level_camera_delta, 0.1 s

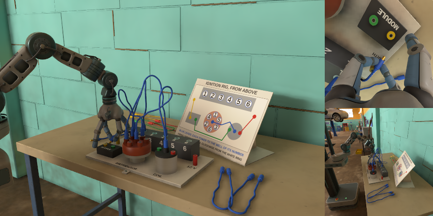R -227 493 1299, 2 100 3, -75 0 67, 9, tips 0 -13 156, 98 0 155, 0 14 156, -98 0 155. Base. Camera 529, -1 27 96, 100 2 0

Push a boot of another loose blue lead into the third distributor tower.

R496494496500500500491t500517490i500500500m500473482r500500500
